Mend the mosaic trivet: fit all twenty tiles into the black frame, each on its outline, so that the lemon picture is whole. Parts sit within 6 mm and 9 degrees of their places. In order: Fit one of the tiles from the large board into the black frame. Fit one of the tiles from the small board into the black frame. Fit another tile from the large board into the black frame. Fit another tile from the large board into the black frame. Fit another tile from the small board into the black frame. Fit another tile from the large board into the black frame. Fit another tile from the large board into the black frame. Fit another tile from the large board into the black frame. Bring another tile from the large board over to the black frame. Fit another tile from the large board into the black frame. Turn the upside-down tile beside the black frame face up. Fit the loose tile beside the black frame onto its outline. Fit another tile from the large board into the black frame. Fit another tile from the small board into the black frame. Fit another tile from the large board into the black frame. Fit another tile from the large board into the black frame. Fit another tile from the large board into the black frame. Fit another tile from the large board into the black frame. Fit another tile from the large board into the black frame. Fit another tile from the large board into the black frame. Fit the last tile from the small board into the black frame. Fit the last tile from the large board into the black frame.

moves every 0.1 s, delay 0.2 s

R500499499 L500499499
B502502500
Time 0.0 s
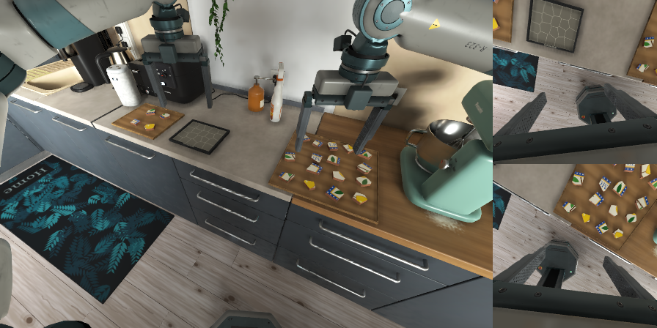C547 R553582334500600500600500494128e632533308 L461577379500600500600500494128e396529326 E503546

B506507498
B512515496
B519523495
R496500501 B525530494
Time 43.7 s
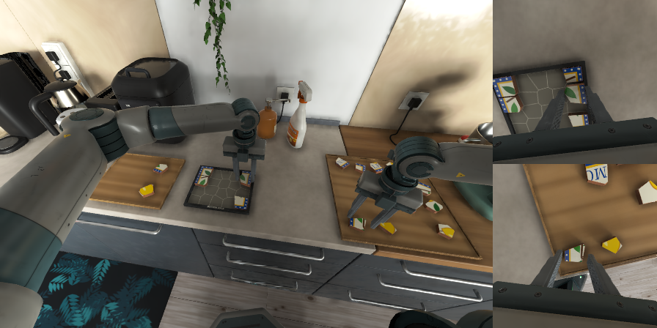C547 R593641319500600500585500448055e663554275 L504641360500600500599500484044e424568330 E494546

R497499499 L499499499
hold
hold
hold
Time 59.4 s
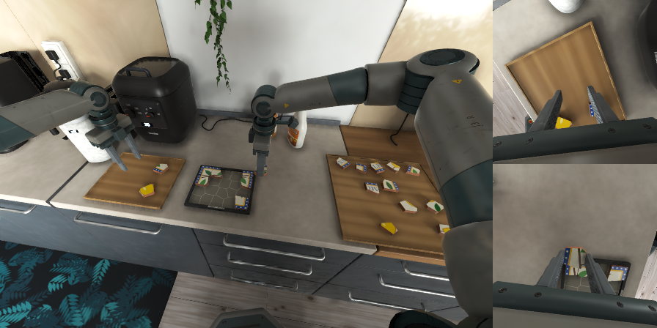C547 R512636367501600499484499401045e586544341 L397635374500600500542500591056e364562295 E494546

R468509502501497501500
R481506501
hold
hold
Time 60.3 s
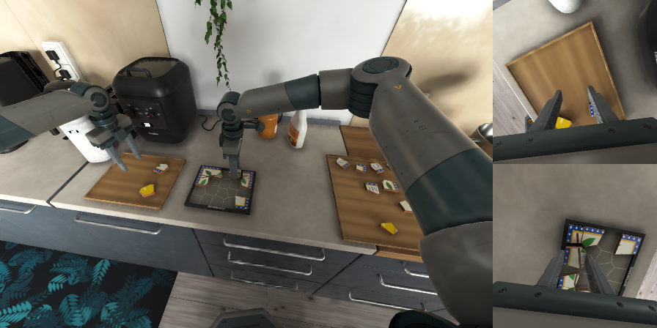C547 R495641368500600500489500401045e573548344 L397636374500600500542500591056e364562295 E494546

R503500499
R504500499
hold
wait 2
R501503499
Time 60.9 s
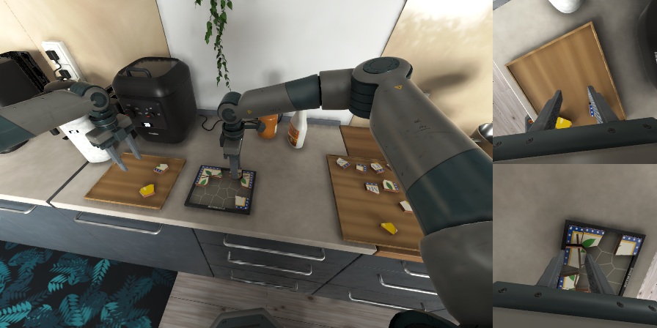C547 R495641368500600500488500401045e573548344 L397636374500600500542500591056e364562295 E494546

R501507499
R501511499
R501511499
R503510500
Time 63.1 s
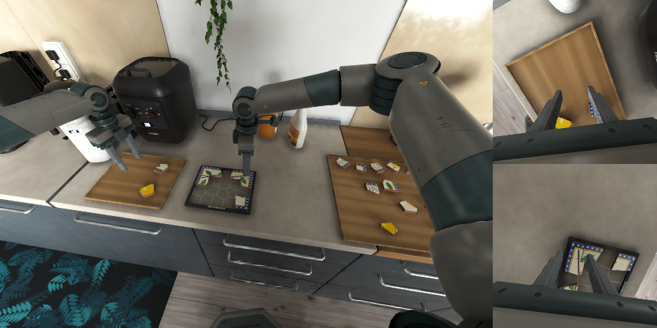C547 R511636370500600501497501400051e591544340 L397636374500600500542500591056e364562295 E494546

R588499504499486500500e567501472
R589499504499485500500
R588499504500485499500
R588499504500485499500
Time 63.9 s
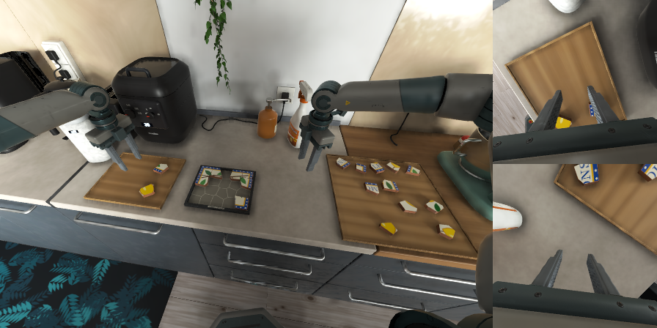C547 R568635374500600500531500405054e633546318 L396635374500600500542500591056e363563295 E494546

R587499505500485499500
R587499505500485499500
R587499504500485499500e525506470
R588500504501485499500e520506476
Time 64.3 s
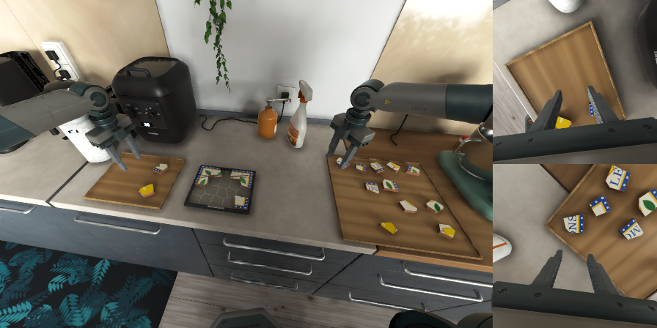C547 R597635376500600500547500411054e646548306 L396635374500600500542500591056e363562295 E494546

R588501504501485499500e516504479
R584504504500486499500
R579507504500487499500
R568509504500488499500
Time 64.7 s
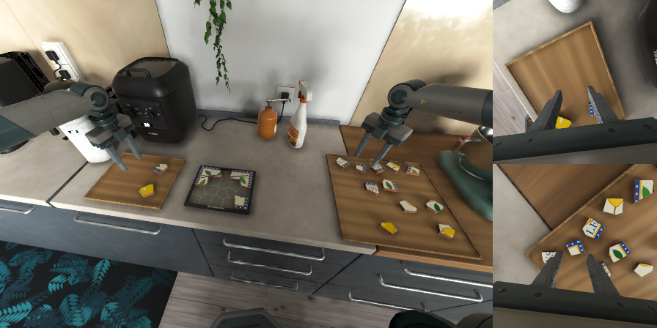C547 R626636378499600500561500421054e652550297 L396635374500600500542500591056e363563295 E494546

R556511503501490499500
R540509502501493499500
R526507501501496499500
R513503500
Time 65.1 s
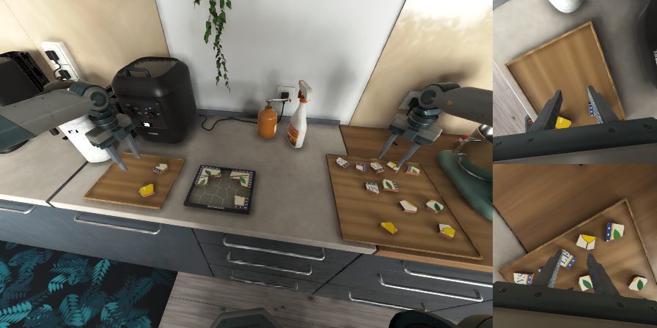C547 R648639379499600500571500429054e654553295 L396635374500600500542500591056e363562295 E494546

R505501500500499499500
hold
hold
hold
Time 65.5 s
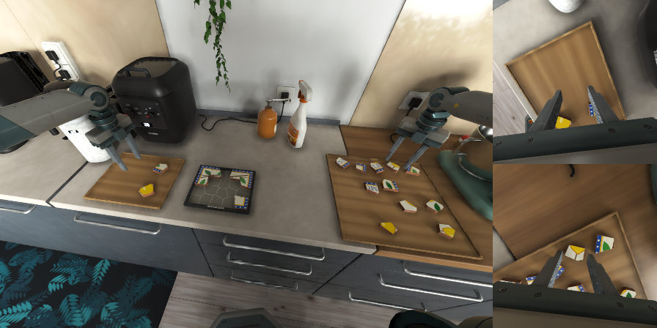C547 R653641379500600500573500431054e653554296 L396635374500600500542500591056e363562295 E494546

hold
hold
R498498499
R497498499
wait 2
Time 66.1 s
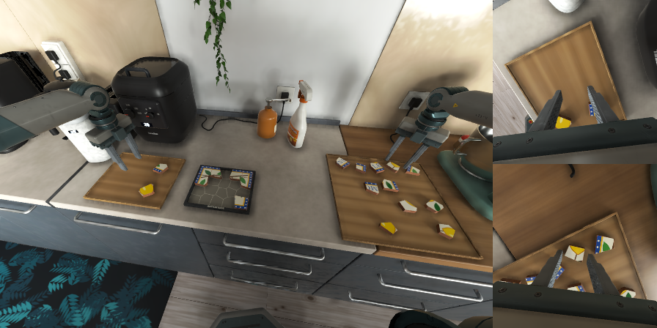C547 R653641380500600500573500431054e653554296 L396635374500600500542500591056e363562295 E494546

hold
R499508498
R499516498
R500517498
R500512499
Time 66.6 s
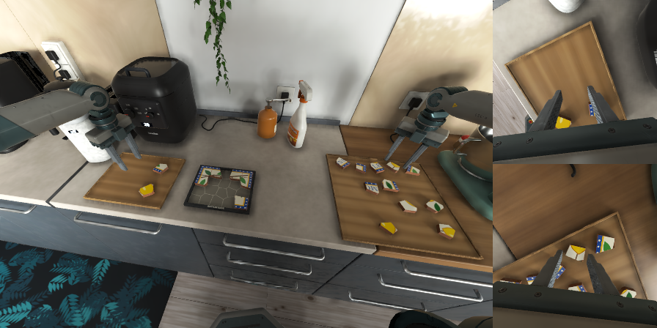C547 R653642380500600500573500431054e653555296 L396635374500600500542500591056e363562295 E494546

hold
R499501499500500500460
R499499498500500500460
R499499498500500500490
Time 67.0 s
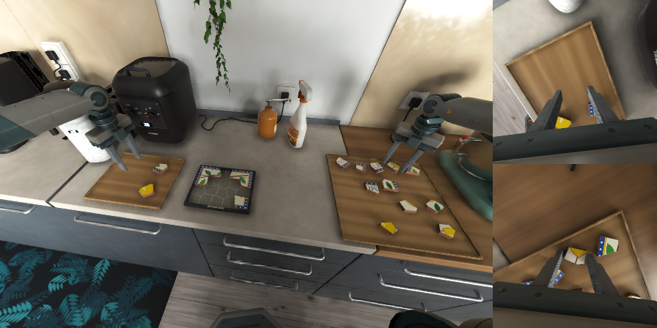C547 R653646379500600500573500431049e653556297 L396635374500600500542500591056e363562295 E494546

R499499498500500500490
R499497499500500500490
R497489498500501500500
R493479498500502500500
R481472497501507500500e501487498
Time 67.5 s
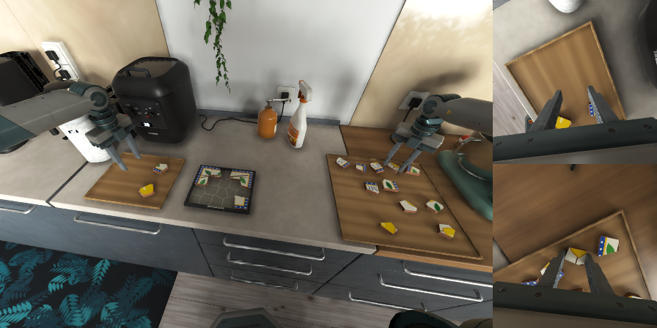C547 R652646379500600500573500431044e653556296 L396635374500600500542500591056e363562295 E494546

R466471496500513500500e499485500
R449476494500520500500
R435483493500525500500
R425490491500528501500
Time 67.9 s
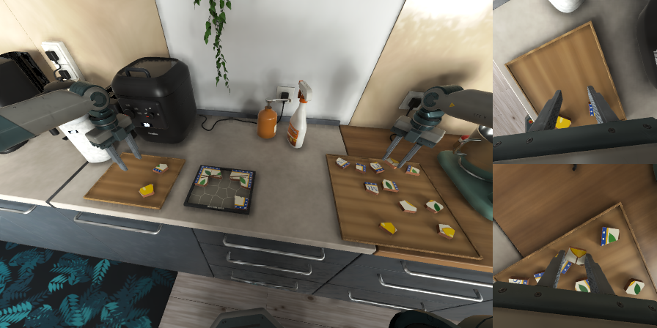C547 R644638379500600500563500423044e654552295 L396635374500600500542500591056e363563295 E494546

R419495491500530501500
R416497490500532501500e483492523
R416499490499533501500e479491527
R416498490499533501500e474490532
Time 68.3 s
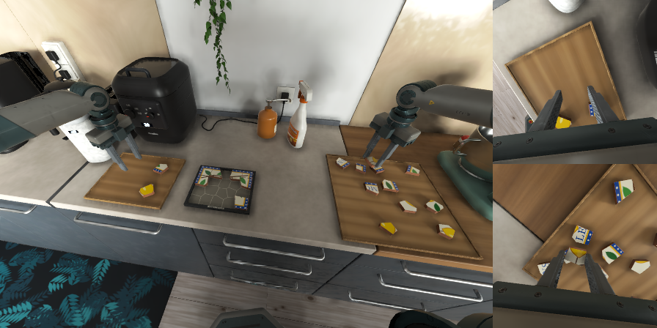C547 R618635376501600501535500406044e651550299 L396635374500600500542500591056e363563295 E494546

R416499490500533501500
R416499490500533501500
R416499490500533501500
R416499490500533501500e457493540
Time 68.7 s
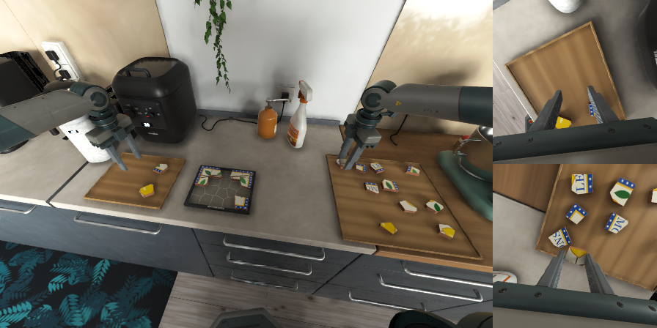C547 R591635373501600500498500400044e643547309 L396635374500600500542500591056e363562295 E494546

R416499491500532500500
R416499490500532500500
R417498491500532500500
R417499490500533501500
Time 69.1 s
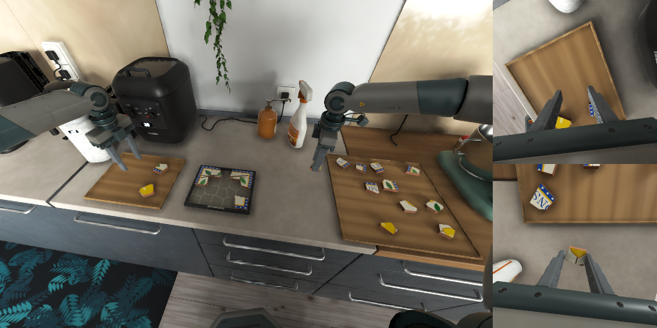C547 R563635371501600500462500408044e629544322 L396635374500600500542500591056e363562295 E494546

R417499490500533501500e438497535
R417499490501533501500e433497533
R417499491501533500500e429496530
R416499490501533501500e428499526
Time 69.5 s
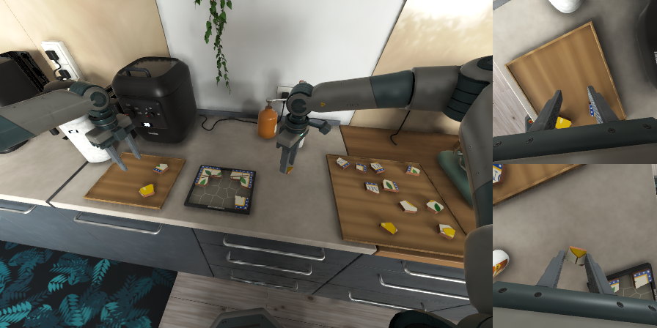C547 R536635368501600500431500428044e609543333 L396635374500600500542500591056e363562295 E494546

R417499491500533501500
R417500490500532501500
R418502491500532501500
R423505491501530501500
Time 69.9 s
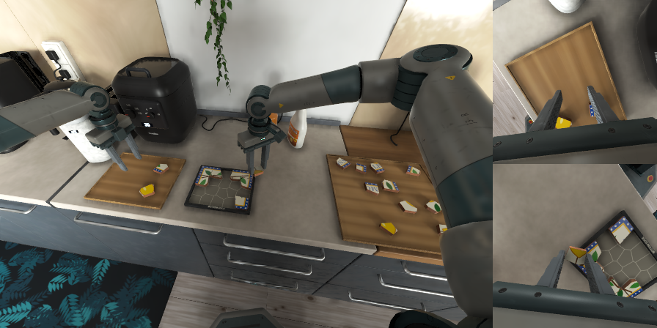C547 R508636365501600500409500458044e586542341 L397636374500600500542500591056e364562295 E494546

R430509492501528501500
R442511493501523500500
R454511494501519500500
R470509496501512501500e467507499
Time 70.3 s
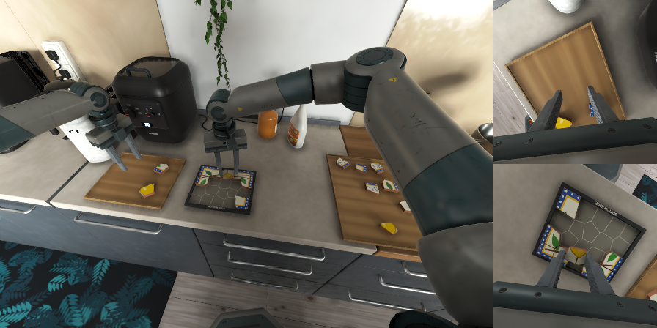C547 R484638363501600500401500490044e563545344 L397636374500600500542500591056e364562295 E494546

R482506497500508501500
hold
hold
hold
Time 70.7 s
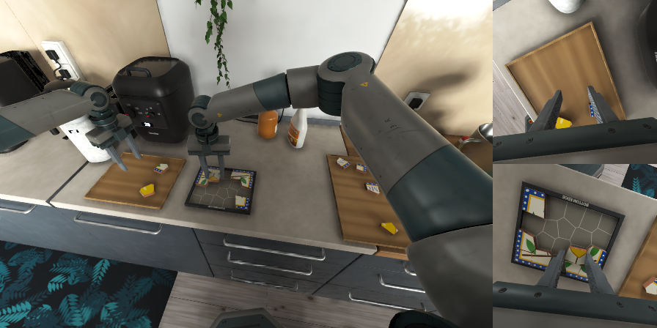C547 R475641362500600500400500502044e555546343 L397635374500600500542500591056e364562295 E494546

hold
R501499499
hold
R503500499
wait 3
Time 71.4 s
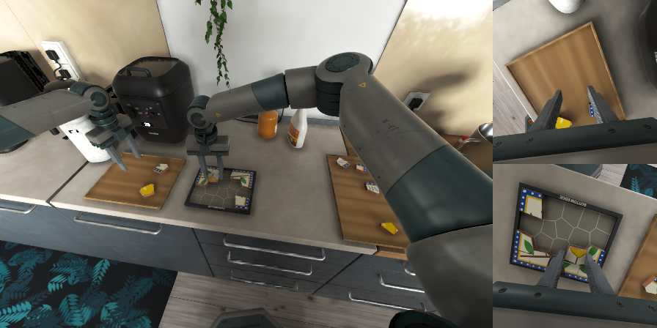C547 R475641362500600500400500502044e555547343 L397635374500600500542500591056e364562295 E494546

hold
R501502499
R501506499501501500500
R501509499
R501509499
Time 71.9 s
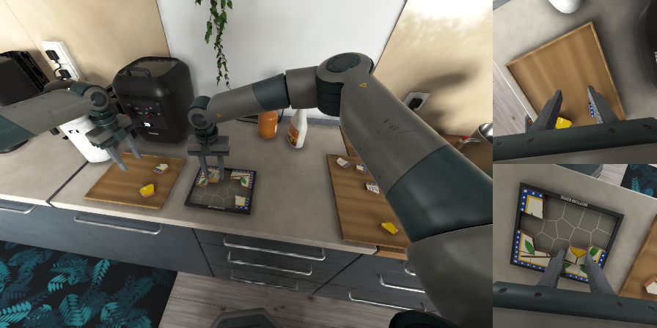C547 R476642362500600500400500502044e555547343 L397635374500600500542500591056e364562295 E494546

R500507501
R499504502
R499502502
hold
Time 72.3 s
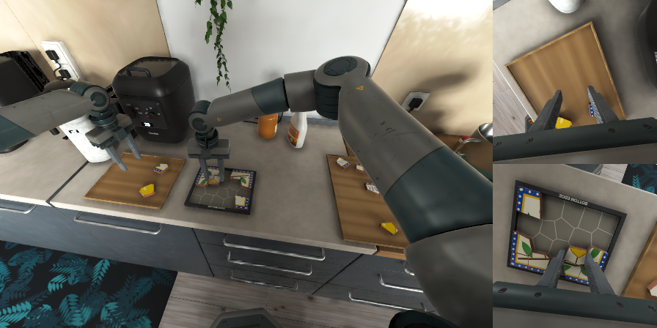C547 R475645362500600500400500503044e554549343 L397635374500600500542500591056e364562295 E494546

hold
hold
R501499499500500500510
R501499499500500500506
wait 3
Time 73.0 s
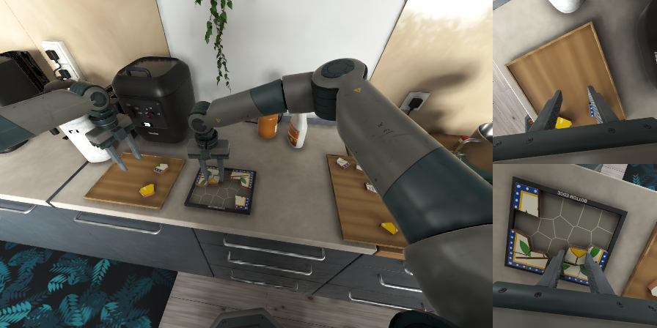C547 R475645363500600500400500503044e553549343 L397635374500600500542500591056e364562295 E494546

hold
R502497499
R503490499
R507482499
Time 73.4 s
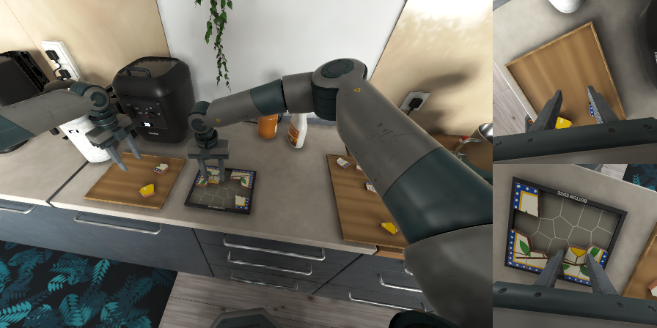C547 R475645363500600500400500503050e553549343 L397635374500600500542500591056e364562295 E494546

R519476498
R534475498
R552479497500501500500
R566485496499501500503
